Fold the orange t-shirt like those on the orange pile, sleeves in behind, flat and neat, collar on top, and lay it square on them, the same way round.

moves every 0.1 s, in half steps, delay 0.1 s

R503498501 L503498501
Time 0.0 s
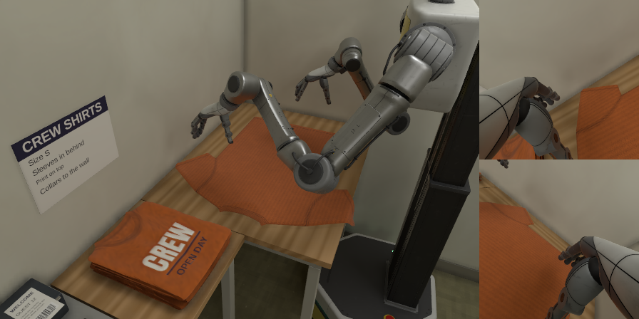C535 R571655578500600500407500537103t509490633i525612635m507613635r489613631e649670565 L477658512500600500593500463104t509510633i525388635m507387635r489387631e551646442

R498502507t501503501i500497501m500496500r500496500e498502518 L501502504t501496501i500504501m500504500r500504500
R491508516t501507501i500493501m500493500r500493500e497504542 L498506512t501493501i500507501m500507500r500507500
R481518529t502510500i500490500m500490500r500490500e498504550 L493514520t502490500i500510500m500510500r500510500
R471524542t502510500i500490499m500489500r500490500e497502542 L488522530500502500500t502490500i500510500m500511500r500510500
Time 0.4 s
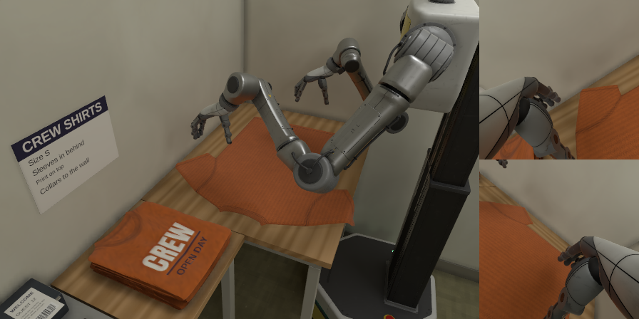C535 R569657581501600500407500537091t510497634i525604636m506606635r489606631e649671571 L476660514500600500593500463091t510502634i525396636m506394635r489394631e551646443

R462530552498502501500t502509500i500491499m500489500r500489500e495500536 L482530537t502490500i500510500m500511500r500511500
R457536560t501509500i500491500m500489500r500489500e497498562 L479534540t502491500i500510500m500511500r500511500
R453538566501502502500t502510500i500490500m500490500r500489500e502494603 L480536542501502502500t502490500i500510500m500510500r500511500
R453538566t502510500i500490500m500489500r500490500e502486618 L481536544t502490500i500510500m500511500r500511500
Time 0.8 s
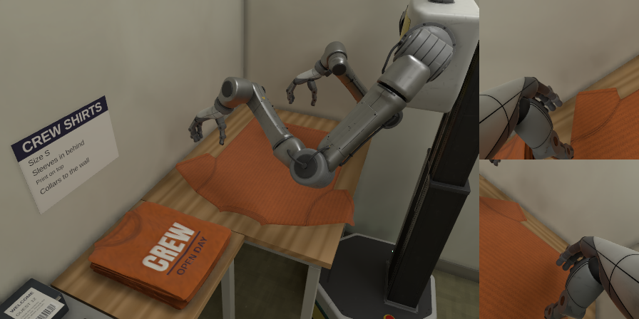C535 R559665593501600500407501538066t512509634i525592635m506592635r489592631e648670585 L472667522501600500592499462065t512490634i525409636m506408635r489408631e549647450

R454538568501504502500t502510500i500490500m500490500r500494500e499486589 L479536545501502502500t502490500i500510500m500510500r500506500
R453540566t501503500i500495500m500495500r500495500e491488553 L481538544t500495500i500503500m500502500r500505500
R452538564t500503500i500496500m500497500r500496500 L480538542501502502500t501480497i499511498m500506499r500504500
R452538562t500503500 L479538540t500501500i500502500m500502500r500503500
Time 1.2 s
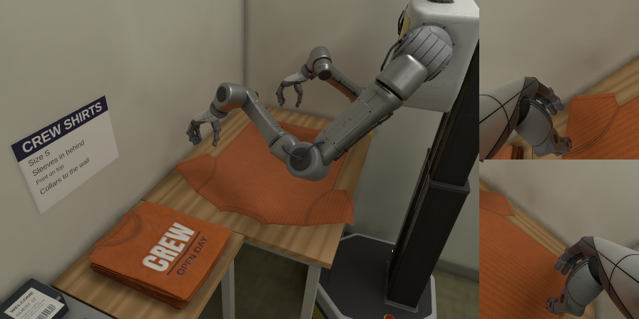C535 R549673607501600500408501539050t513517634i525583635m506583635r489584631e647667599 L467676532501600500592499461045t514478634i525418635m506416635r489416631e547646458

R450538565501502502500t499500500i500499500r500498500 L478536541501502502500t500501500i500501500m500501500r500502500
R452540564t500508499i500495499m500497499 L478536543t499507501m500499500
R452538564501502504500t500501500i500499500m500499500 L481538544501502502500
R452538564501502504500t500505500i500498500m500499500 L480536542i500499500m500501500
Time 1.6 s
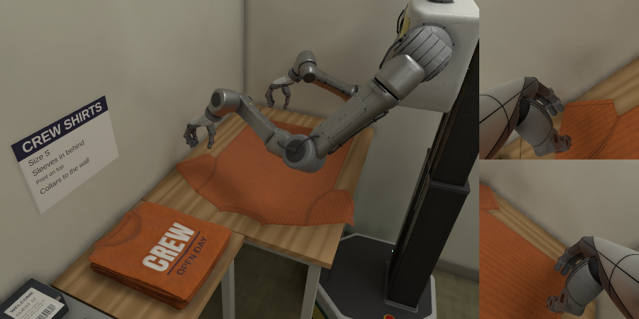C535 R538682620501600500409501540041t514522634i525579635m506580635r489582631e642665605 L462684541500600500591500459044t514480634i525419636m506418635r489418631e546645467

R455536561501502502500t500498500i500502500m500501500 L481534538501502502500
R460532552501502502500t500499500i500501500m500501500 L482530535
R468524543 L488524529
R478518530 L492514518
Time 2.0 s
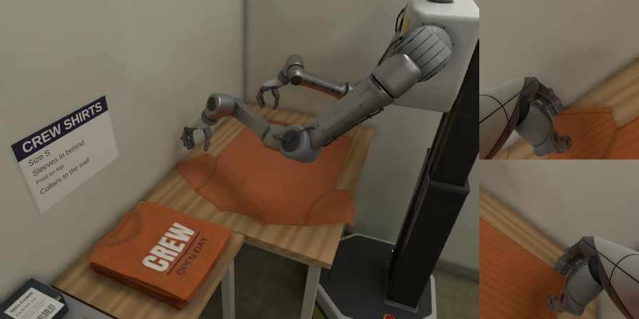C535 R529689632501600499409501542044t514521634i525581635m506581635r489582631e636662610 L457692549500600500591500458045t514480634i525419636m506419635r489418631e544643476

R489510515 L496506510
R495502504
R500498500
hold
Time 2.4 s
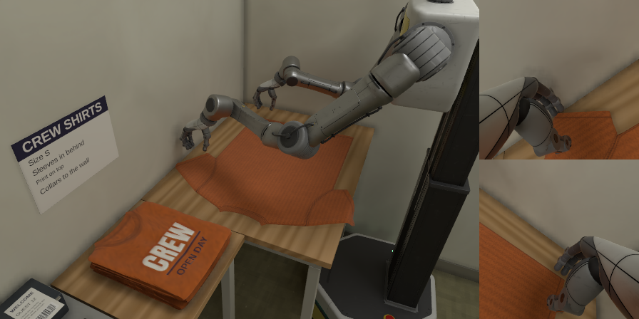C535 R527691635500600500409500542044t514521634i525581635m506581635r489582631e635662611 L457693550500600500591500459045t514480634i525419636m506419635r489418631e544642478

hold
hold
hold
R503496497 L503498497
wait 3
